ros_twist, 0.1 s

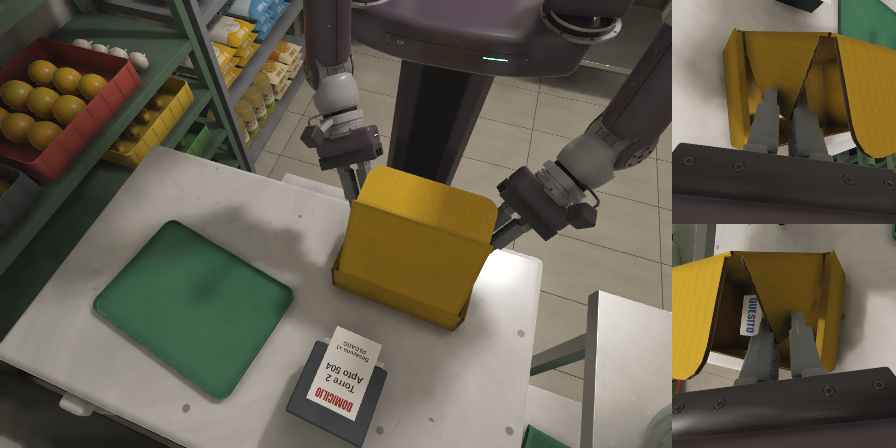R 438 -82 142, 59 44 -68, 18 -89 -42, 17. L 457 112 145, 51 -53 -68, -32 -85 42, 15. Base. Camera 771 -11 682, -46 -17 -87, -30 95 -3

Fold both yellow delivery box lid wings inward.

right_twist: {linear: {x: -0.036, y: -0.010, z: -0.066}, angular: {x: -0.23, y: -0.25, z: 0.23}}
right_gripper: {position: 0.014}
left_twist: {linear: {x: -0.029, y: 0.014, z: -0.070}, angular: {x: 0.19, y: -0.32, z: -0.22}}
left_gripper: {position: 0.013}
cmd_vel: {linear: {x: 0.000, y: 0.000}, angular: {z: 0.00}}
